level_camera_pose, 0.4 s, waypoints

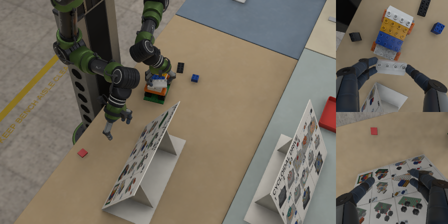R -161 1304 850, 0 100 0, 56 0 83, 76, tips 0 -47 145, 12 46 146, -12 46 146. L -7 1396 1154, 0 99 12, 100 0 3, 57, tips 0 36 145, 12 -38 147, -12 -39 147. Base. Camera 1536, 2 82 58, 100 -2 0
R460826462500600500556500583076t500500500i500500500m500500500 L498849538500599512600500503057t500500500i500500500m500500500 B500500500

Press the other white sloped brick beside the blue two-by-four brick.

Rt500499500 L493851544505597524596502473042t500467488i500531492m500529493
